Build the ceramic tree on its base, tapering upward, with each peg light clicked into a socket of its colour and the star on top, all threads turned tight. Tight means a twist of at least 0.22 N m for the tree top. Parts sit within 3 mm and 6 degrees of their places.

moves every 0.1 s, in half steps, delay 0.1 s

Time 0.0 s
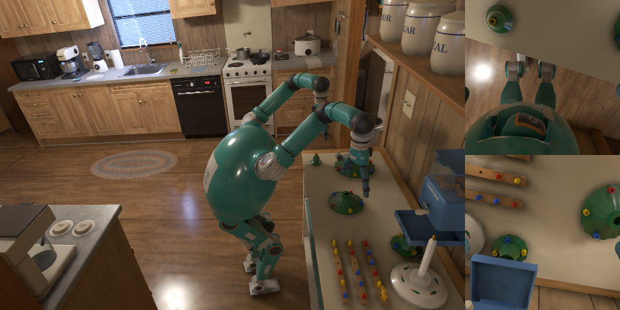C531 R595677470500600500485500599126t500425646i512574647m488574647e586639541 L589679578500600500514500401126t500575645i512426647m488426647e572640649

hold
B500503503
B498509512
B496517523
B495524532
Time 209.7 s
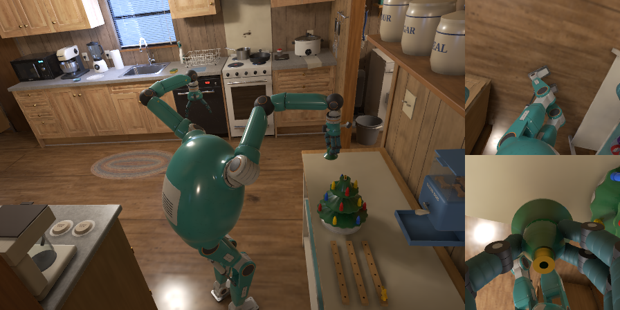C531 R593682535498600500520501402027t500477645i512521646m488520646e524629559 L427682681500600500599500510126t500575645i512426647m488426647e372632630

R498450401498482499500
R499460399500482500500
R500472396500482500500
R501484394500482500500
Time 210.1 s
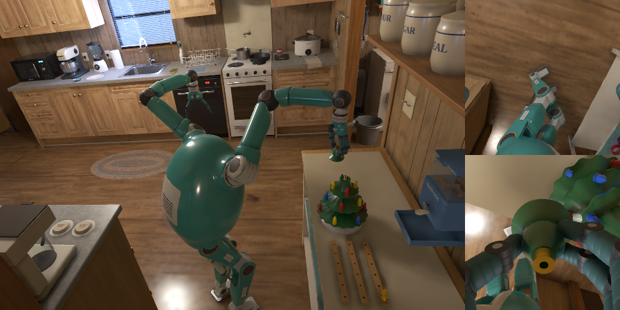C531 R593673513499600501533501406027t500477645i512521646m488520646e529620548 L427682681500600500599500510126t500575645i512426647m488426647e372632630

R499492399498484499500
R499500410498486499500
R500508438500490500500e515482461
R500512466
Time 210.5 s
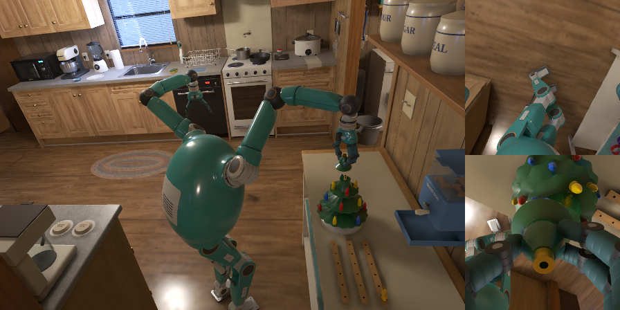C531 R593673494499600501542501409027t500477645i512521646m488520646e534615538 L427682681500600500599500510126t500575645i512426647m488426647e372632630

R500508487498498499500
hold
hold
hold
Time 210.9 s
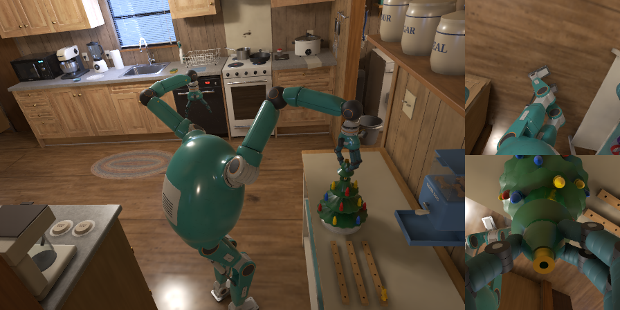C531 R593674493499600500543500410027t500477645i512521646m488520646e534615537 L427682681500600500599500510126t500575645i512426647m488426647e372632630

R501504498
R499510497497500501500
R499514497
R501514498
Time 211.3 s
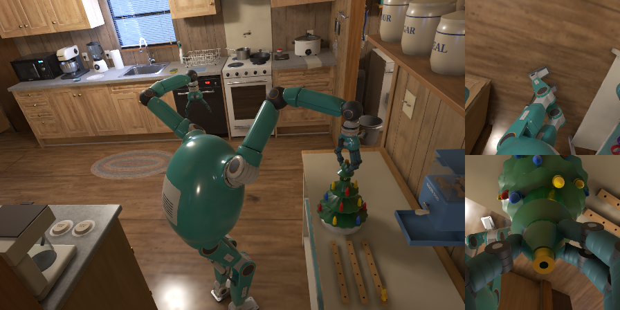C531 R593676492499600499543500410027t500477645i512521646m488520646e535616538 L427682681500600500599500510126t500575645i512426647m488426647e372632630

R501512498
R500510500
R500506500
hold
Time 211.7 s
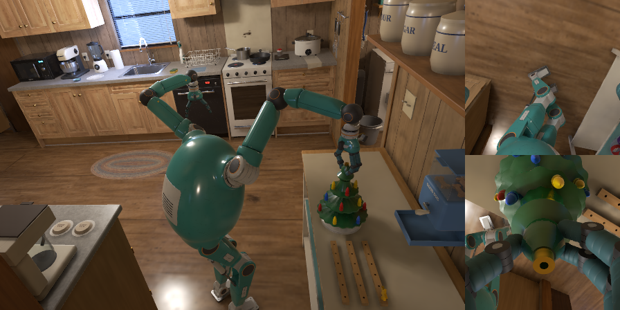C531 R593678492499600499543500410027t500477645i512521646m488520646e535616538 L427682681500600500599500510126t500575645i512426647m488426647e372632630

R500500500
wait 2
R500504500500502500500
R500508500500506500500
R500508500500508500500t500523491i500481493m500481493
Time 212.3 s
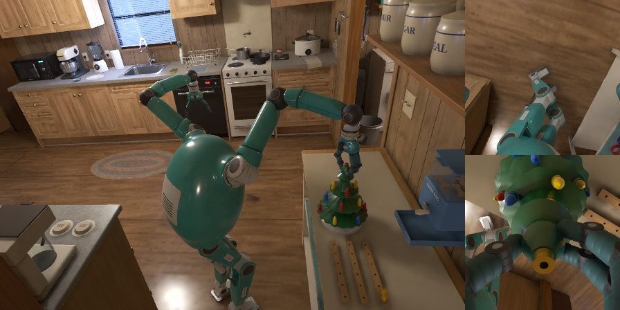C531 R593679492499600499542500409027t500477645i512521646m488520646e536617538 L427682681500600500599500510126t500575645i512426647m488426647e372632630

R500506500500514500500
R498504499500550500500
R500504500500588500500
R500504500499606502500
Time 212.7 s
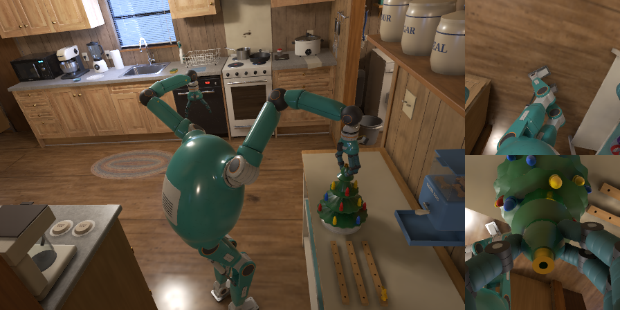C531 R593680492499600499517499401027t500477645i512520646m488520646e538621541 L427682681500600500599500510126t500575645i512426647m488426647e372632630

R501504498499606502500
R501504498502608501500
R501504498500610500500
R501504498500610500500
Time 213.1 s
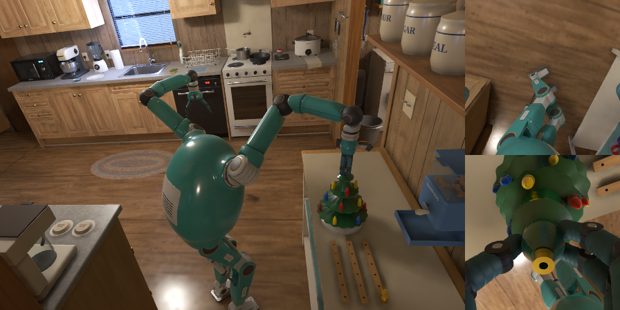C531 R593680492498600500434499425026t500477645i512520646m488520646e543629545 L427682681500600500599500510126t500575645i512426647m488426647e372632630

R501504498500610500500
R501504498502608501500
R501504498501608503500e516526504
R501504498499610502500e504506500
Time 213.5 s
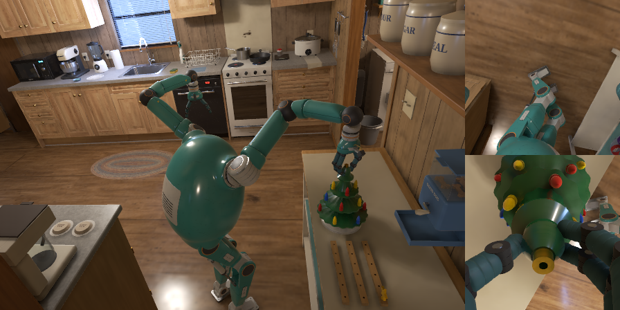C531 R593680492498600501401499485026t500477645i512520646m488520646e547636546 L427682681500600500599500510126t500575645i512426647m488426647e372632630

R501504498500610500500e503502499
R499504497500608500500e502504501
R501504498500608500500e503508503
R501504498500610500500e502504501
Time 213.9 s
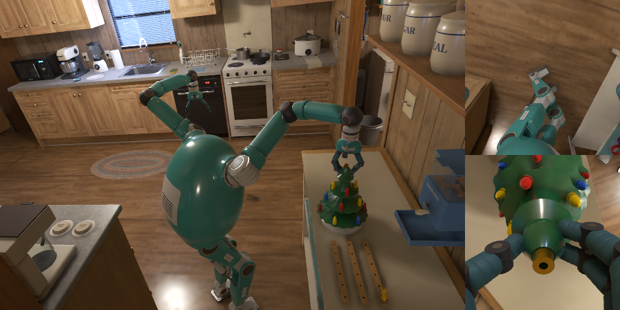C531 R593680492499600501427499569026t500477645i512520646m488520646e547637547 L427682681500600500599500510126t500575645i512426647m488426647e372632630

R499504497502608501500e503502499
R499504497502608501500e499502502
R501504498499608502500e499502502
R501504498499608502500e499502502
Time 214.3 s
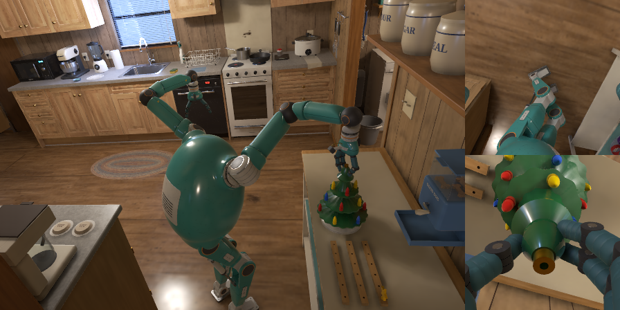C531 R593680492500600502489498599026t500477645i512521646m488520646e547637547 L427682681500600500599500510126t500575645i512426647m488426647e372632630

R499504497500608500500e503508503
R499504497500608500500e501506503
R501504498500608500500e502504501
R499504497500610500500e500500500
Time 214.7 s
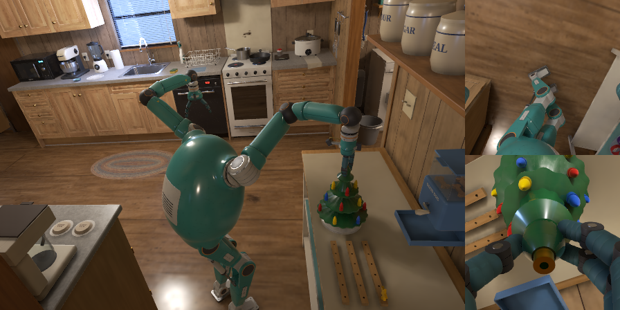C531 R593680492501600500571499570026t500477645i512521646m488520646e547638548 L427682681500600500599500510126t500575645i512426647m488426647e372632630

R499504497500608500500e503508503
R501504498499608502500e504506501
R501504498499608502500e502500501
R499504497500608500500e502502501
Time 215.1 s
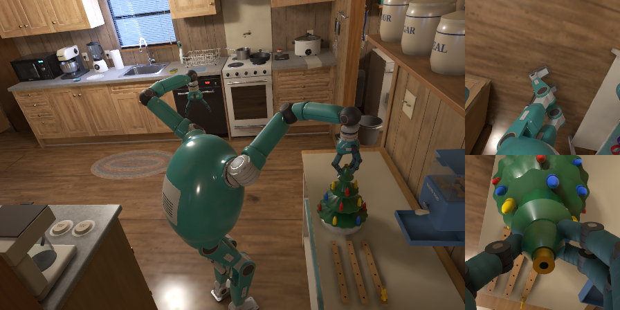C531 R593680492500600499600500508026t500477645i512520646m488520646e547638548 L427682681500600500599500510126t500575645i512426647m488426647e372631630

R499504497500600500500
R501504498500564500500e508514501
R501504498500524500500
hold
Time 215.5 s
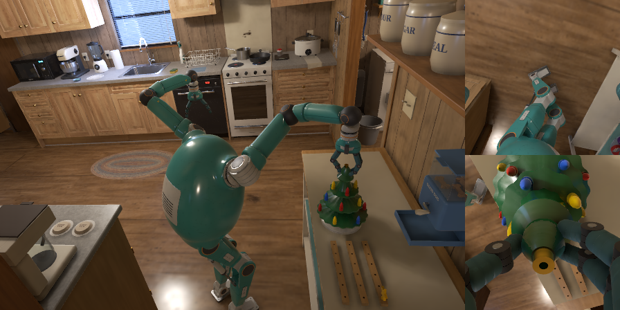C531 R593680492500600499588500452026t500477645i512520646m488520646e548640548 L427682681500600500599500510126t500575645i512426647m488426647e372632630

hold
R499504497502502501500t500517494i500486495m500485495
R499504497502506501500t500506499i500495499m500495499
Rt500499500i500501500m500501500
